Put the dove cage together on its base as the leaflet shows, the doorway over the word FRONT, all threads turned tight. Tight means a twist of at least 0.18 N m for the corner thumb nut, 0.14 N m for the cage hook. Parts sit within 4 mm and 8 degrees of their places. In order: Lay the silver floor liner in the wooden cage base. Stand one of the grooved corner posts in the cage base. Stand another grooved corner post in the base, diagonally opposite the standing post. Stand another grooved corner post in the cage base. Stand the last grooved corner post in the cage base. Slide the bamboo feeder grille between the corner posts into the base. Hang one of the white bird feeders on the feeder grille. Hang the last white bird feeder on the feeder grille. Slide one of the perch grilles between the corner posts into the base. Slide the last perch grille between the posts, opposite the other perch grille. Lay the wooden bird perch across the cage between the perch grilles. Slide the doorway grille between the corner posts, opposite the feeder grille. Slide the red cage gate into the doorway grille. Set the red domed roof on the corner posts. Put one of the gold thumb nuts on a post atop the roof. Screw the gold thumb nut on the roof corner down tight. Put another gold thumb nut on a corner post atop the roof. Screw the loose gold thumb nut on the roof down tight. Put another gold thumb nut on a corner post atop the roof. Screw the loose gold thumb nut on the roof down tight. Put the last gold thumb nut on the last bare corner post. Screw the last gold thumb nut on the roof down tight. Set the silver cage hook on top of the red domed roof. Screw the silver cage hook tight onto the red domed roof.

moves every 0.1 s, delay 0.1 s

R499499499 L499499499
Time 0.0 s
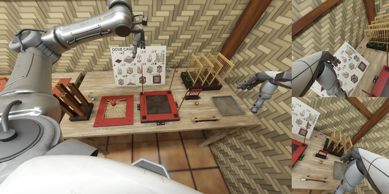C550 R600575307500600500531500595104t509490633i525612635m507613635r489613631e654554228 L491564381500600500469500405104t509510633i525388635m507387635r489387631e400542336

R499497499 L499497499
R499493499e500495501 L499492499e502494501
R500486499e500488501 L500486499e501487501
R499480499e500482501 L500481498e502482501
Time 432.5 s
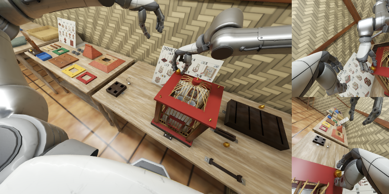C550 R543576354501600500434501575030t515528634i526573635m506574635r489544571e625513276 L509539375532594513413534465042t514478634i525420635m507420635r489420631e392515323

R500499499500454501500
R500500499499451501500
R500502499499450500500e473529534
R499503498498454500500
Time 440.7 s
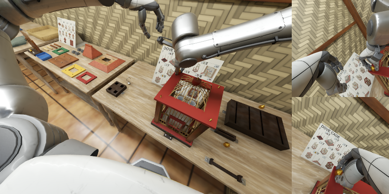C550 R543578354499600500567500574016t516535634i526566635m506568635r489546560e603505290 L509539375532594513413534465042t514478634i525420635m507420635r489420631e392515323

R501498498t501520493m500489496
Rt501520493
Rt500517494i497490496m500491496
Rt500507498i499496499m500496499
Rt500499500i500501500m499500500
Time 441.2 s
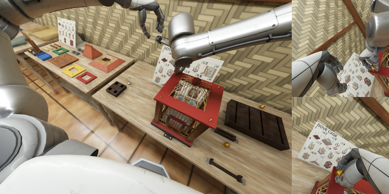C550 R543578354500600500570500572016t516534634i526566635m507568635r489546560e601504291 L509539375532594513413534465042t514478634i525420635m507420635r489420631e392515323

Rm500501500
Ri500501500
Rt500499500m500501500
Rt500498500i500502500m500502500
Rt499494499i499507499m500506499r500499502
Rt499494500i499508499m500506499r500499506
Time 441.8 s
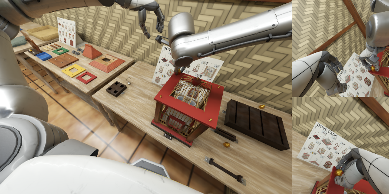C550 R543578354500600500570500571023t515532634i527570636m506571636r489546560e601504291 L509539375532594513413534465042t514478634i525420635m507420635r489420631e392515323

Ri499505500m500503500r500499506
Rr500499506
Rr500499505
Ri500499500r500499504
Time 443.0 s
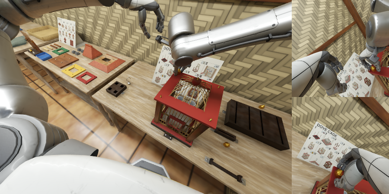C550 R543578354500600500570500572033t515526634i526575635m507575635r489544572e601504291 L509539375532594513413534465042t514478634i525420635m507420635r489420631e392515323

R501499498500496500500t500501500i500499500m500499500r500499500
R500499498500494500500t500502500m500499500
R500498498500489500500t500506499i499497500m500497499r500500498
R501496499500481500500t501512497i499494499m500494498r500500497e516501491
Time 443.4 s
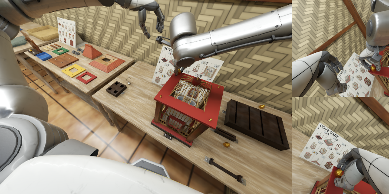C550 R543577354500600500564500577030t515528634i526574635m506574635r489543571e602504291 L509539375532594513413534465042t514478634i525420635m507420635r489420631e392515323

R502495499500468501500t500498500i500500501m500500501r500500501e528505484
R502496498500458501500t499494501r500500502e537511479
R503500498501459501500t499492502i501503500m500503501e534515481
R502504498501466501500t499497501
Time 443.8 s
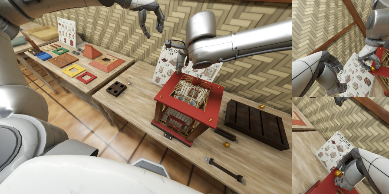C550 R543576354501600499519500598028t515529633i526573636m507573636r489543571e612506285 L509539375532594513413534465042t514478634i525420635m507420635r489420631e392515324

R500503499500481501500
R500501499500494501500t500501500
hold
hold
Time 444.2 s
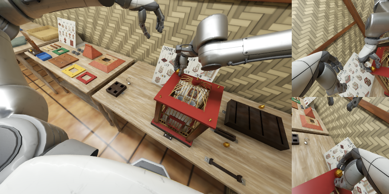C550 R543578354501600500495500600030t515527634i526573635m507574635r489543571e619510281 L509539375532594513413534465042t514478634i525420635m507420635r489420631e392515323

Rt500502500m500498500
R500499498500502500500t501505500i500496500m500495500
R500499499500504500500i500493500
R500499499500506500500t501504500i500491500m500495500
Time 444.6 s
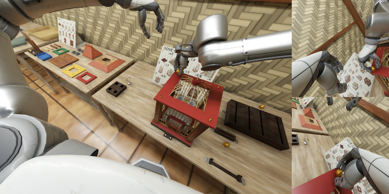C550 R543578354500600500497500600024t515531634i526571635m506570635r489543571e619510281 L509539375532594513413534465042t514478634i525420635m507420635r489420631e392515323

R500499499500511500500t501504500i499496500m500495500
R500499498500519500500t500499500i499500500m500498500
R500500498500532500500t501512496i498495498m500496497r500500499e476492516
R500499498500542500500t502523492i498488496m500490495r500500497
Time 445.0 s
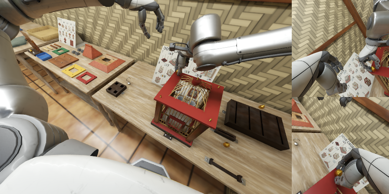C550 R543578354499600499521501598020t515532634i526568636m507568636r489543571e616509283 L509539375531594513413534465042t514478634i525420635m507420635r489420631e392515323

R499499499500541499500t503530489i498485495m499486494
R499498499500534498500t503529488i498485494m499484493r500500497e466491517
R501498498500520499500t503529488i497486495m499483492r500500497
Rt502528489m500484493r500500497
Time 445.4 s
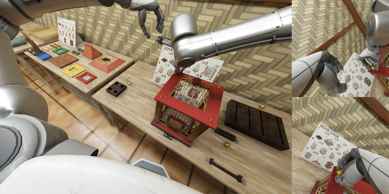C550 R543578354499600500568501573015t516536633i527565635m506568635r489543568e603505290 L509539375532594513413534465042t514478634i525420635m507420635r489420631e393515323

Rt502527489i497487495r500500497
Rt502525490i497487495m500485493r500501497
Rt501519493i498491497m500489495r500500498
Rt500506498i499497499m500496498r500500501
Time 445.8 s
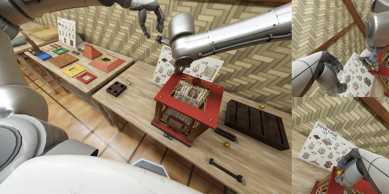C550 R543578354500600500570500572015t516535634i527566635m506568635r489544563e601504291 L510539375532594513413534465042t514478634i525420635m507420635r489420631e392515323

Rt500499500i499500500m499500500
Ri499501500m500501500r500500502
Ri499501500
Rt500500499i500501500m500501500
Rt500498500i500502500m500503500
Rt499493500i500507500m500506500r500500502
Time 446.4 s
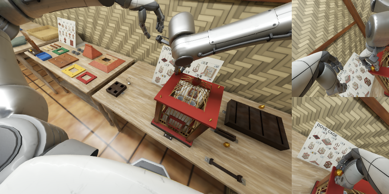C550 R543578354500600500570500572021t516533633i527569635m506570636r489544566e601504291 L509539375532594513413534465042t514478634i525420635m507420635r489420631e392515323

Ri499508500r500500504
Ri499505500r500500504
Ri499501500r500500503
Rr500500502
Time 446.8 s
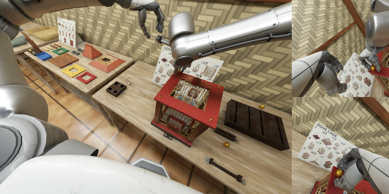C550 R543578354500600500570500571033t515526634i526576635m506576636r489544570e601504291 L509539375532594513413534465042t514478634i525420635m507420635r489420631e392515323

Ri500499500
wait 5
Rt500502501i500499500m501498500
R500499499500498500500t500503500i500498500m500497499
R500499499500496500500t500500501i500499500m500498500
R501499498501494500500t500501500
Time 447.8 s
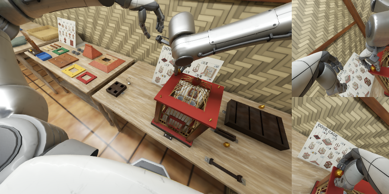C550 R543577354500600500568500573030t515528634i526574635m507574635r489544571e601504291 L509539375532594513413534465042t514478634i525420635m507420635r489420631e392515323

R501498498501490500500t500499500
R501496498500483500500t500501500
R502495498500471500500
R502496498500461501500e534510481
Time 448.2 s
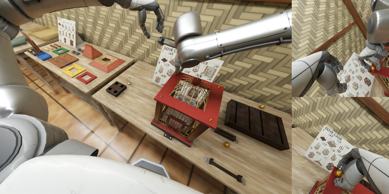C550 R543577354501600500551500586030t515528634i526574635m507573636r489544571e605505289 L509539375532594513413534465042t514478634i525420635m507420635r489420631e392515323

R502500498500461501500e532512482
R502504498500469501500
R501504499501482501500
hold
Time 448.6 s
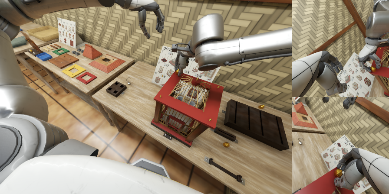C550 R543578354501600500503500600029t515528634i526574635m507573636r489544571e617509282 L509540375531594513413534465042t514478634i525420635m507420635r489420631e392515324

R499499499500499501500
hold
hold
R501499498500501500500t500502500i500498500m500498500
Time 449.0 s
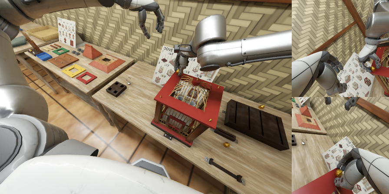C550 R543578354500600500500500600029t515528634i526574635m507573636r489544571e619510281 L509540375532594513413534465042t514478634i525420635m507420635r489420631e392515323

R501500498500502500500t501506500i500495500m500495500
R500500499500504500500i500495500m500495500
R500499499500506500500t501505500i500495500m500495500
R500499499500510500500t500500499i500495500m500494500
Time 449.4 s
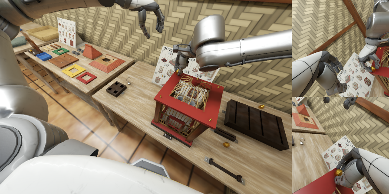C550 R543578354500600500505500600021t516532635i526570636m507569636r489544571e618510282 L509540375532594513413534465042t514478634i525420635m507420635r489420631e392515323

R500499498500515500500t501507498i499497499m500497498
R500499498500517500500t502519494i498492497m500493496r500500498
R500499498500516500500t503529490i498488496m499488494r500500497
R500498499500515499500t503530488i498487495m499487494r500500497e485494508
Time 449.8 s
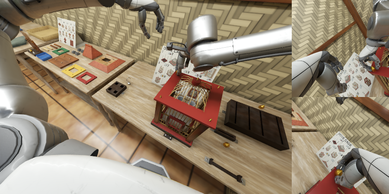C550 R543578354499600500526500596018t516534634i526568635m507567635r489544570e615509284 L509540375531594513413534465042t514478634i525420635m507420635r489420631e392515323

R500499499500516499500t503529488i498486495m499486494r500500497
R500499499501516500500t503528489i497487495m500487494r500500497
R500498500500517500500t503527489r500500497
R500498500500522500500t502526490i497488496r500501497
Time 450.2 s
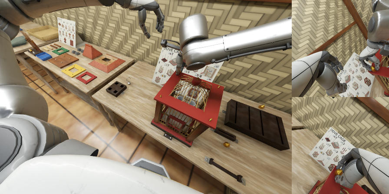C550 R543578354499600500547500588016t516535634i526567635m506568635r489544566e609507288 L509539375532594513413534465042t514478634i525420635m507420635r489420631e392515323

R501499499500525499500t502525490i498489496r500501497e476493512
R501498498500517499500t502525490i498491497r500501497
Rt502525491r500501497
Rt502524491
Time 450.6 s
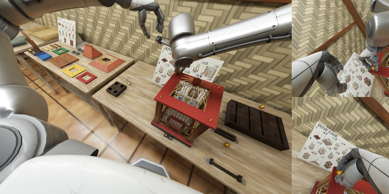C550 R543578354500600500570500572016t516535634i526565635m507569635r489545562e601504291 L509540375532594513413534465042t514478634i525420635m507420635r489420631e393515323

Rt502524491r500501499
R501499498t502524491r500501499
Rt502524491
Rt502523491
Rt502523491
Rt502523491
Rt501523491
Rt501523491
Rt501523491
Rt501522492i498492497m500486494
Rt500511497i499496499m500493498
Rt500499500i499500500m499500500
Ri500501500m499500500
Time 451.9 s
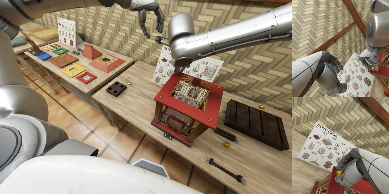C550 R543578354500600500570500572017t516535634i526566635m507569636r489546560e601504292 L509539375532594513413534465042t514478634i525420635m507420635r489420631e392515323

Rm500501500
Rt500500499i500500499
Rt500499500i500501500m500502500
Rt499495500i500505500m500505499r500499501
Rt499493500i499508500m500506499r500498505
Ri499507500m500504500r500499507
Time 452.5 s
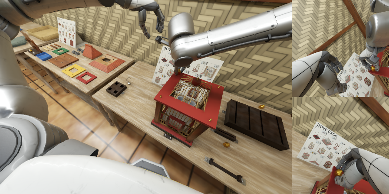C550 R543578354500600500570500572023t515532634i526570635m506572635r489546560e601504292 L509539375532594513413534465042t514478634i525420635m507420635r489420631e392515323

R500499499i499502500m500501500r500500507
Rr500499506
hold
hold
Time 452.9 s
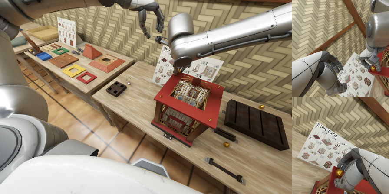C550 R543578354500600500570500572033t515526634i525575635m506576635r489545569e600504292 L509539375532594513413534465042t514478634i525420635m507420635r489420631e392515323

R502499498i500500501r500500501
Rt500500501r500500501
hold
hold
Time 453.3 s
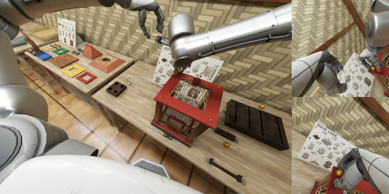C550 R543578354500600500570500572034t515526634i525575636m506576635r489544571e601504292 L509539375532594513413534465042t514478634i525420635m507420635r489420631e392515323

hold
Rt500502500i500499500
hold
R501499499500498500500m500498501
R501499499500496500500
R501499498500495500500m500498500
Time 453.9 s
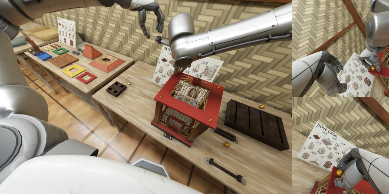C550 R543578354500600500569500572031t515528635i525574636m506575635r489544571e601505291 L509539375532594513413534465042t514478634i525420635m507420635r489420631e392515323

R500497498500490500500
R500496498501482501500
R501495498500470501500
R502495498500460501500e535510480
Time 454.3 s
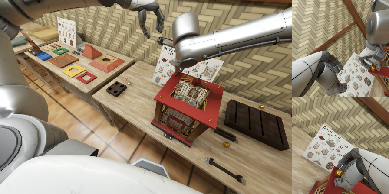C550 R543577354500600500556500583030t515528635i525574636m506573635r489544571e605505289 L509539375532594513413534465042t514478634i525420635m507420635r489420631e392515323

R502498499500455501500e536512478
R502501499501455501500
R502503499501460501500
R501503499500469501500
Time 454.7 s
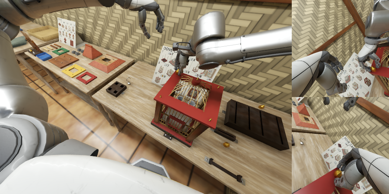C550 R543577354501600500495500600030t515528635i525574636m506573635r489544571e619510281 L509539375532594513413534465042t514478634i525420635m507420635r489420631e392515324

R500501499500482501500
hold
hold
hold
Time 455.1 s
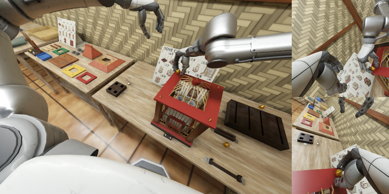C550 R543578354501600500466500594030t515528635i525574636m506573635r489544571e624513278 L509540375532594513413534465042t514478634i525420635m507420635r489420631e392515323

R501499498500501501500t500503500i500497500m500498500
R501500498500502500500t501506500i500494500m500495500
R501500499500503500500i500494500
R500499499500506500500t501505500i500494500m500495500
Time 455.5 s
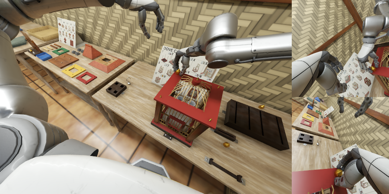C550 R543578354500600500468500595025t515530635i525571636m506571635r489544571e624513278 L509539375532594513413534465042t514478634i525420635m507420635r489420631e392515323

R500499499501511500500t500501500i500498500m500495500e494496504
R500499498501518500500t501506498i500496499m500497499
R500499498500529500500t502518494i499491497m500493496r500500497
R500500498499540500500t503527490i498486495m500488494
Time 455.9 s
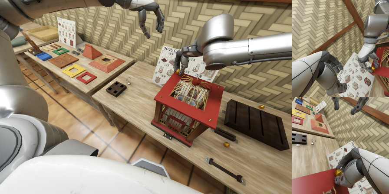C550 R543578354500600500484500599019t516532635i526568636m506568636r489544571e622511279 L509539375532594513413534465042t514478634i525420635m507420635r489420631e392515323

R499499499500545499500t502525491r500500497e465488524
R500499499500546499500t502524491r500500497
R500499499500540499500t502524491r500500497
R500499499500532499500t502524491i497488496r500500497e468492516
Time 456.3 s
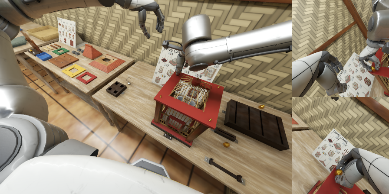C550 R543578354499600500545500589016t516535634i527566635m507567635r489544567e609507288 L509540375532594513413534465042t514478634i525420635m507420635r489420631e392515323

R501499499500519499500t502523491i497489496r500501497
Rt502522492r500501497
Rt502521493i497492497r500501497
Rt502521493
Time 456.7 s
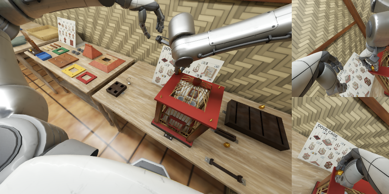C550 R543578354500600500570500572015t516536634i526564635m507569635r489545563e601505291 L510539375532594513413534465042t514478634i525420635m507420635r489420631e393515323

Rt502521493r500501498
Rt502521493
R501499498500500500500t502521493r500502499
Rt502520493
Rt502520493
R501499498t502520493
Rt502520493
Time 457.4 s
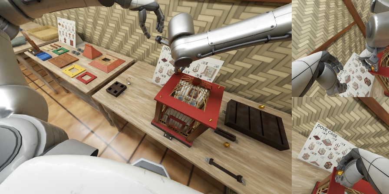C550 R543578354500600501570499572015t516536634i526565635m507569635r489547560e601505292 L509539375532594513413534465042t514478634i525420635m507420635r489420631e392515323

R501499498t502520493
Rt502520493
Rt502520493m499487494
Rt502520493
Rt502520493
R501499498t502520493
Rt502520493
Rt502520493
Rt501511496i499495498m500492497
Rt500501500i500499500m500499500
Rt500499500i500501500m500501500
hold
Rt500499500i500501500m500501500
hold
Rt499496500i499504500m500504500
Rt499492500i499509500m500507500r500498505
Rm500505500r500497507
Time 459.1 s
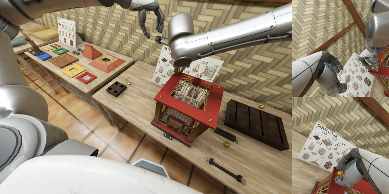C550 R543578354500600500570500572022t516532634i526568635m506572635r489547560e601505292 L509539375532594513413534465042t514478634i525420635m507420635r489420631e392515323

Rt499496500i500504500m501501500r500497507
Rr500499505
Rm500498500r500500504
Rm500499500r500500503
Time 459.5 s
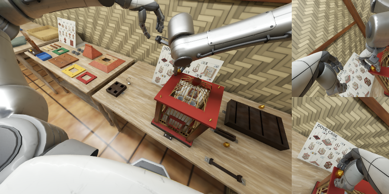C550 R543578354500600500570500572034t514526634i525575635m507576635r489544568e601505292 L509539375532594513413534465042t514478634i525420635m507420635r489420631e392515323

hold
hold
R502499497
hold
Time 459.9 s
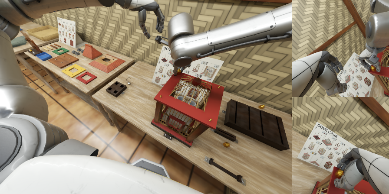C550 R543578354500600500570500572034t514526634i525575635m507575635r489544571e601505292 L509539375532594513413534465042t514478634i525420635m507420635r489420631e392515323

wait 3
Rt500501500m500499500
R501499498500499500500t500505499i500498499m500497499r500500499
R501499498500497500500t500501500i500499500m500499500r500500501
R501499498500495500500t500502500i500499500m500499500r500499500
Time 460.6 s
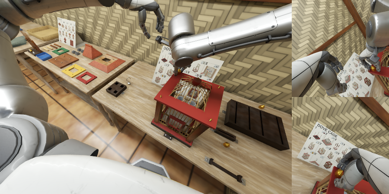C550 R543578354500600500569500572031t515527634i525575635m507574635r489544571e601505292 L509539375532594513413534465042t514478634i525420635m507420635r489420631e392515323

R500499498500490500500t500506499i500497500m500497499r500500498
R500499499500484500500t500499500i500501500m500499500r500500499
R502499499500473501500t500498500i501500500m500501500r500500501
R502499498500464501500m500502501e532510483
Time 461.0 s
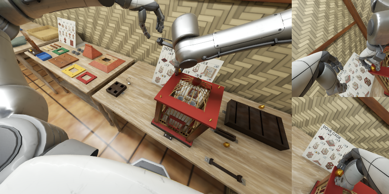C550 R543578354501600500557500582025t515531633i525573635m507572635r489543570e605506290 L509539375532594513413534465042t514478634i525420635m507420635r489420631e392515323

R502499498500465501500
R501499498501472501500
R501499499501484501500i499500500
R500499499
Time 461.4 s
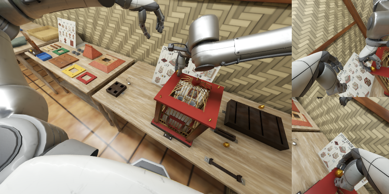C550 R543578354500600500512500599030t515528634i526574635m507574636r489543572e616510283 L509540375531594513413534465042t514478634i525420635m507420635r489420631e392515324

hold
R500499498500500500500
hold
Rm500498500
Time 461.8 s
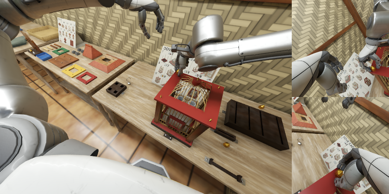C550 R543578354500600500508500600030t515528634i525574635m507574636r489543572e618510282 L509540375532594513413534465042t514478634i525420635m507420635r489420631e392515323

Rt501504501i500496501m500494500
Rt501507501i500492501m500491500
R500500499500501500500t502510501i500490500m500494500
R500500499500502500500t501505500i500494499m500500499
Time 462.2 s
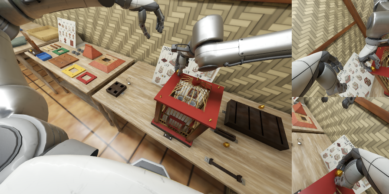C550 R543578354500600500508500600020t515532635i525568636m507569636r489543572e618510282 L509540375532594513413534465042t514478634i525420635m507420635r489420631e392515323

R501499498500503500500m500497499
R501499498500505500500t501514495i499493497m499491496r500501498
R500499498500510500500t502523492i498488496m499486495r500500497
R500499498500516500500t502521493m499487495r500500497
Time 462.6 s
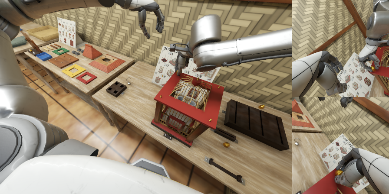C550 R543578354500600500515500599017t516534635i526566635m507569636r489544570e617510283 L509540375532594513413534465042t514478634i525420635m507420635r489420631e392515323

R500499498500527500500t502522492m499486495r500500497e478492513
R501499498500536500500t502525491i498488496m499484494r500500497
R500499498500535499500t503527489i497487495m500483492r500500497
R500499499500528499500t503528488m500483492r500500497
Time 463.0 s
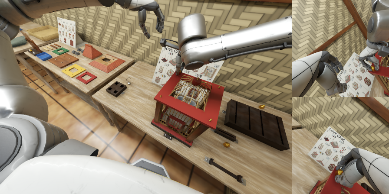C550 R543578354499600500554500584015t516536634i527564635m506569636r489544566e608507288 L509539375532594513413534465042t514478634i525420635m507420635r489420631e392515323

R502499498500516499500t502526489m500481491r500501497e483495508
R503498497500506500500t502525490m499480491r500501497
Rt502525490m499479491r500501497
Rt502525490r500501498
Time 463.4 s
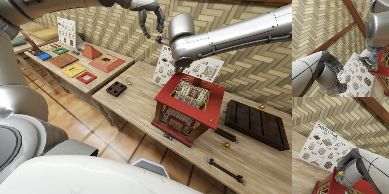C550 R543578354500600500570500572012t516538634i526562634m507570636r489545563e601505291 L510540374532594513413534465042t514478634i525420635m507420635r489420631e393515323

Rt502525490
Rt502524491i498491497r500502499
Rt501524491
Rt501523491m499480491
Rt501523491m499481492
